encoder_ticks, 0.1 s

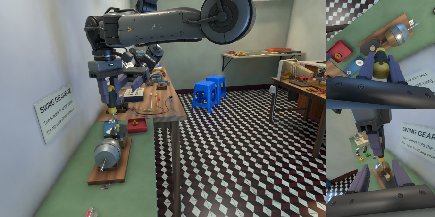R joints 37 41 -124 96 39 13 -141, 260 -19 235, 32 91 -26, 94 -33 1, 52. L joints -14 7 -28 110 -11 -94 0, 296 84 224, 0 0 -100, 63 77 0, 30. Torso joints 728. Base. Camera 120 704 409, 1 -94 -35, -100 1 -4
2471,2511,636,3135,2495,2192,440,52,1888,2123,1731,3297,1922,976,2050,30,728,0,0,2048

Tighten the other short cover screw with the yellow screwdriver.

2471,2512,636,3136,2495,2192,439,52,1883,2102,1773,3287,1793,979,1832,0,728,0,0,2048
